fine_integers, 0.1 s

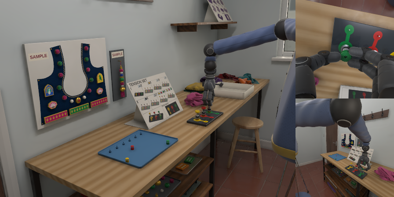R 731 -640 68, 0 0 -100, -16 99 0, 15, tips 0 -20 158, 15 18 160, -15 18 160. Camera 3 915 581, 61 -75 -26, -78 -62 -4
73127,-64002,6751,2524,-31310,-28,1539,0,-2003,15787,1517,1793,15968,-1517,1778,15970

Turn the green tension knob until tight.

73036,-64044,6641,-3905,-31161,-43,61,0,-1607,15660,1517,1354,15772,-1517,1314,15776
